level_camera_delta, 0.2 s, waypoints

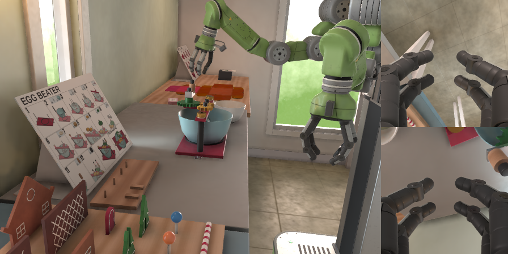R 40 195 1401, -24 96 11, -48 -2 -88, 26, tips 19 -21 146, 18 22 146, -18 21 146, -18 -20 146. L 322 284 706, 0 100 0, 84 0 -55, 29, tips 19 22 147, 18 -22 147, -18 -22 147, -18 22 146. Base. Camera 1269, 1 31 95, 100 -3 0

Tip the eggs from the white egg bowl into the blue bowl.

R517519540491460495501i500500500m500500500r500500500 L500500500500500500500i500501500m500501500r500500500 B500500500
